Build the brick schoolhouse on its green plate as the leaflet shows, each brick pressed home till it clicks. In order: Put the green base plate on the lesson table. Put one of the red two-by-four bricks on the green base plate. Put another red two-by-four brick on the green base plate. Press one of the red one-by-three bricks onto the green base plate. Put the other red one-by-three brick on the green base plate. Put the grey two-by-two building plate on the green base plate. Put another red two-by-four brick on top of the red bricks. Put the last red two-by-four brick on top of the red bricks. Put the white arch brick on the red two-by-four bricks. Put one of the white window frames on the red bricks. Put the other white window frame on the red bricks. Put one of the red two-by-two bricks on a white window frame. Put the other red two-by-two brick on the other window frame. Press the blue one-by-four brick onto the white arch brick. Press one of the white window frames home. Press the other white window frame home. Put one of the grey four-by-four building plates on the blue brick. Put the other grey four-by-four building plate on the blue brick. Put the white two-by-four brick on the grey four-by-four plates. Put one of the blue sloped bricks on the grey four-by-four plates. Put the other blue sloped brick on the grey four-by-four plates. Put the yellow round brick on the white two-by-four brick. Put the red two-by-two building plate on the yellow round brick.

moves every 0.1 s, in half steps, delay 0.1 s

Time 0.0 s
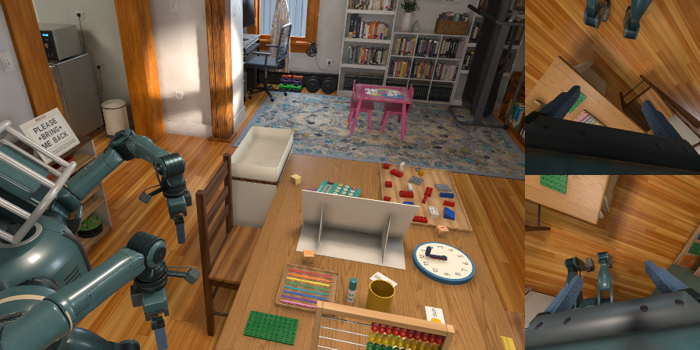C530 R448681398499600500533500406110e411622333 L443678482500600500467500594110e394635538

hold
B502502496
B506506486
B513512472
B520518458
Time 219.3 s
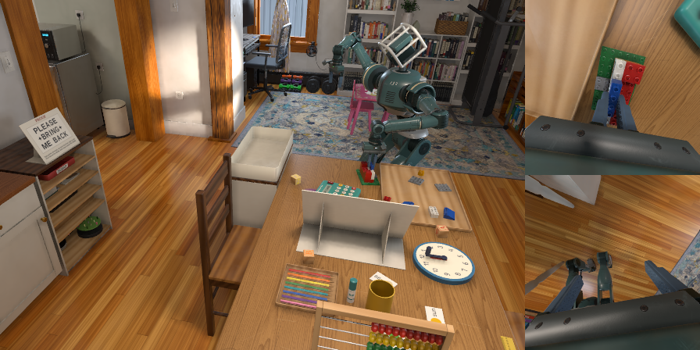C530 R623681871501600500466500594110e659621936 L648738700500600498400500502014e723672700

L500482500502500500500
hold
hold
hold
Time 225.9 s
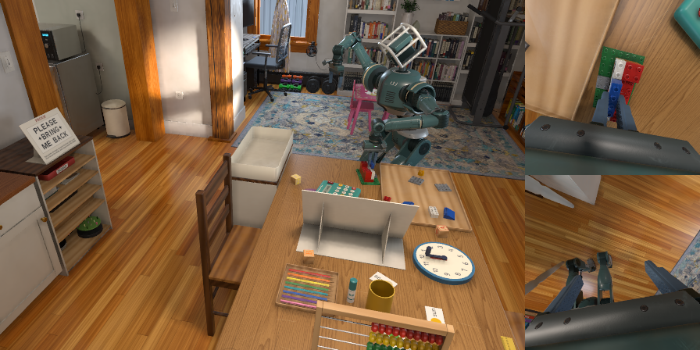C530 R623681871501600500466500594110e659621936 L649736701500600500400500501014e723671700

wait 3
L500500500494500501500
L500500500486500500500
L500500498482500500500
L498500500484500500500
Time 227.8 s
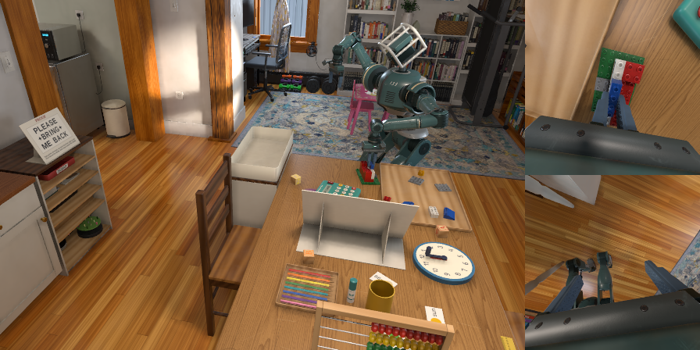C530 R623681871501600500466500594110e659622936 L649738701500600495400500501014e723671700

L500508498504500501500
L500510498
L500512498
hold
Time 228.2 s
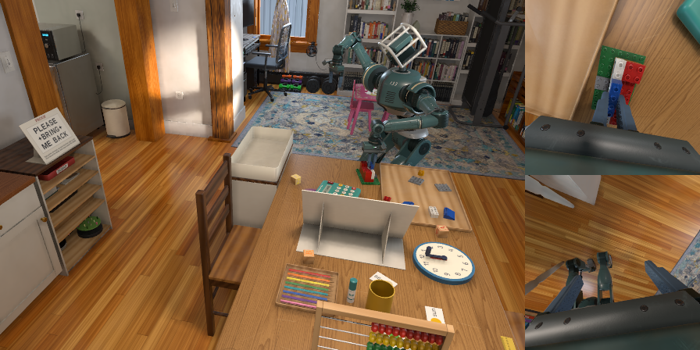C530 R623681871501600500466500594110e659621936 L648738701500600499400500500014e723671700

hold
L500498498
L500486498
L500484498502500500500
hold
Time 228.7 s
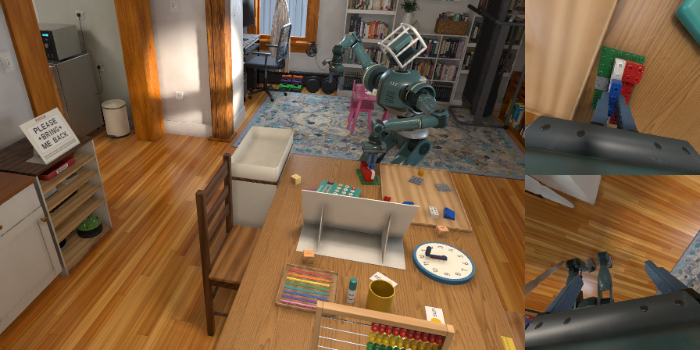C530 R623681870501600500466500594110e659622936 L648737701500600499400500501014e723671700

L500498500
hold
hold
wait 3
L500500500494500499500
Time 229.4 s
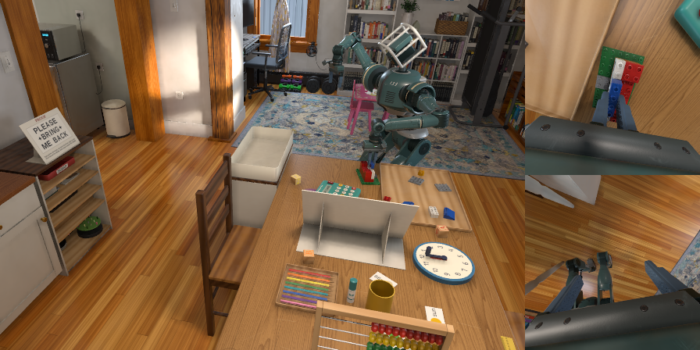C530 R623681871501600500466500594110e659622936 L649736701500600500400500501014e723671700

L500498500486500500500
L500498500482500500500
L500500500484500500500
L500506500
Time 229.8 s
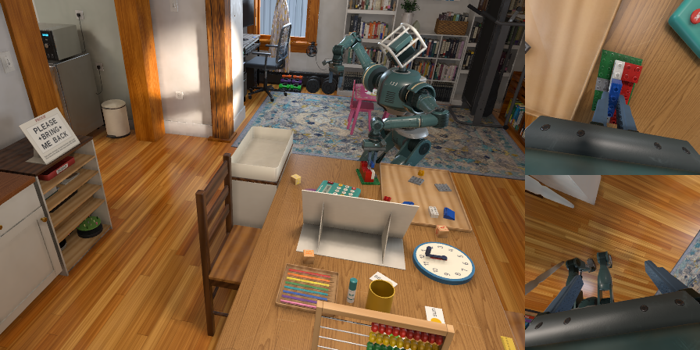C530 R623681871501600500466500594110e659622936 L649735701500599490400500501014e723670700

L500512500
L500510500
L500506502
L501502504
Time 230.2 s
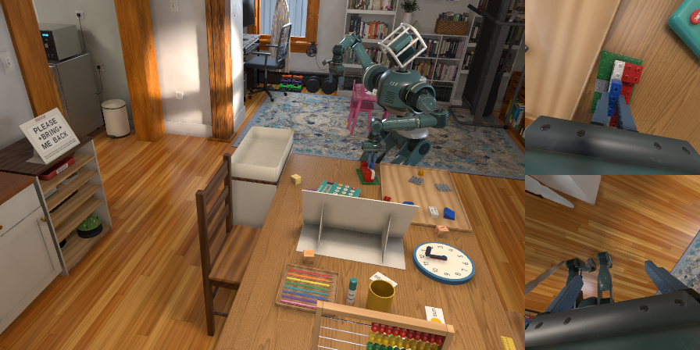C530 R623681871501600500466500594110e659622936 L649737701500599488400500501014e723671700

L501500506
L499500504502500500500
L500500502506500501500
L500504500510500499500
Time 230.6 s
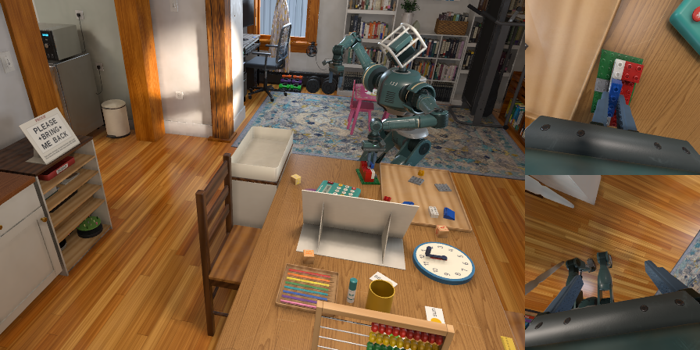C530 R623681871501600500466500594110e659622936 L649737702500599489400500501014e723671700

L500504498514500500500
L500504498514500500500
L500504498510500499500
L500506500
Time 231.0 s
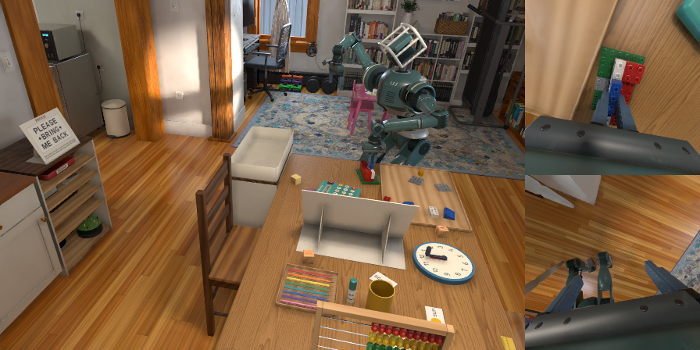C530 R623681871501600500466500594110e659622936 L649738702500600498400500501014e723671700

L500510500502500500500
hold
hold
L500498500
L500486500
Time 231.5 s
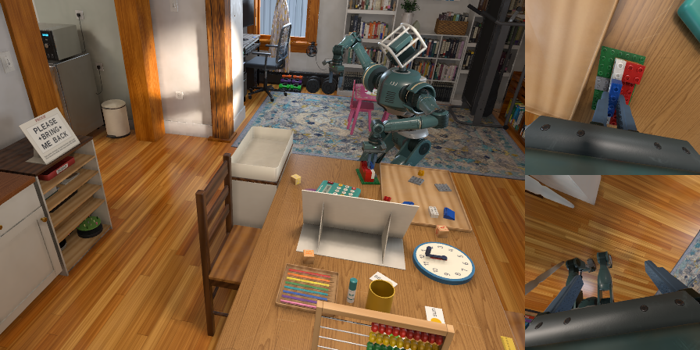C530 R623681871501600500466500594110e659621936 L649738702500600499400500500014e723671700

L500484498
hold
L500498500
hold
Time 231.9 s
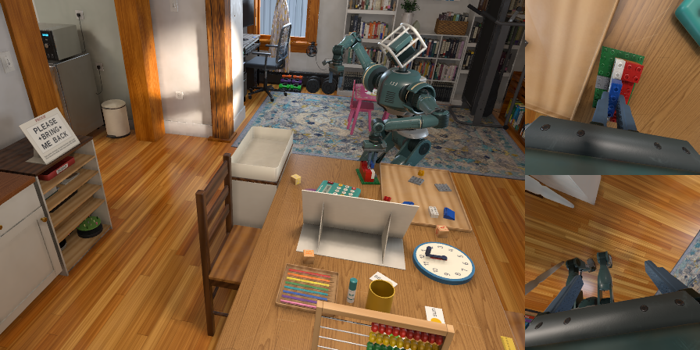C530 R623681871501600500466500594110e659622936 L649736702500600500400500501014e723671700

hold
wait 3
L500500500494500499500
L500500500486498500500
L500498500482498500500
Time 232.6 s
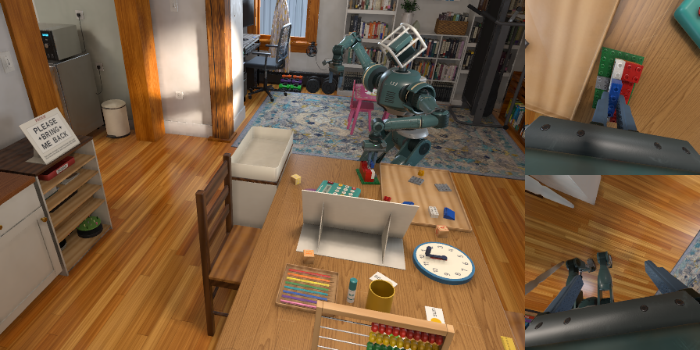C530 R623681871501600500466500594110e659622936 L649736702500600497400500500014e723671700

L500498500484500500500
L500506500
L500512500e498496502
L500510500
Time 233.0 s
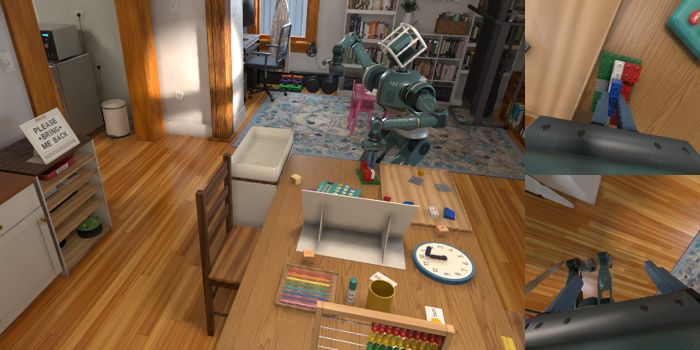C530 R623681871501600500466500594110e659622936 L649736702500599488400500500014e723671700

L500504502
L501502504
L501502506
L499502504502500500500
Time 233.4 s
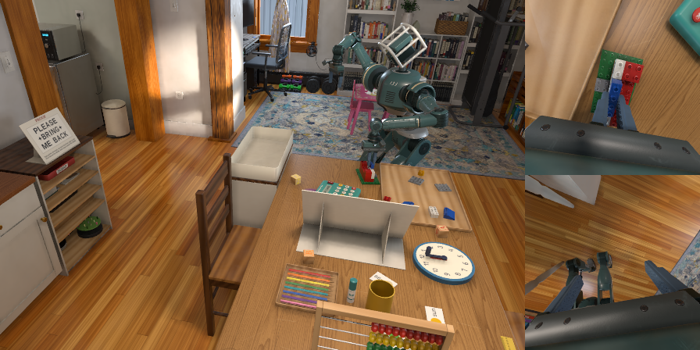C530 R623681871501600500466500594110e659621936 L649737702500599488400500500014e722670700

L500502502506500501500
L500502500510500499500
L500504498514500500500
L500504498514500500500
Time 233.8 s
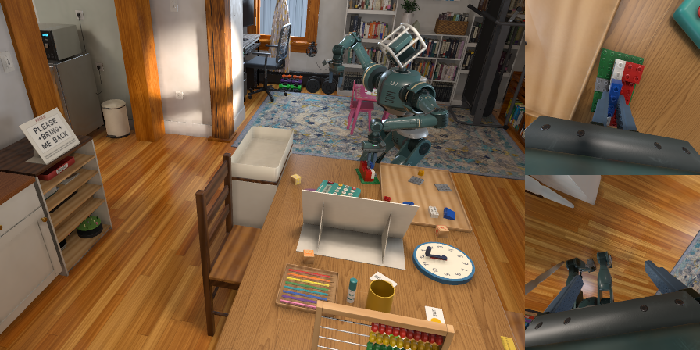C530 R623681871501600500466500594110e659621936 L649738703500600493400500500014e723671700

L500504498510498499500
L500506498
L500510498502500500500
hold
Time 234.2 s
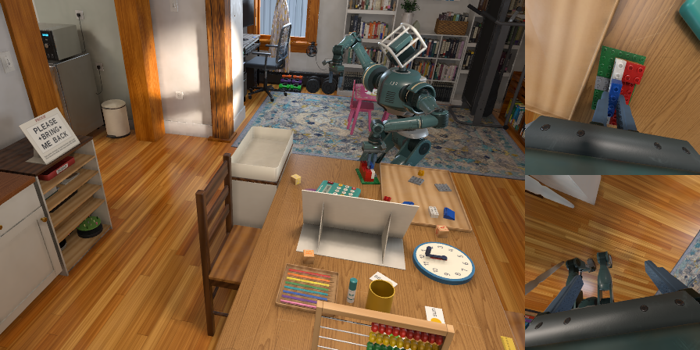C530 R623681871501600500466500594110e659621936 L649738702500600499400500499014e723671700

hold
L500498498
L500486498
L500484500
hold
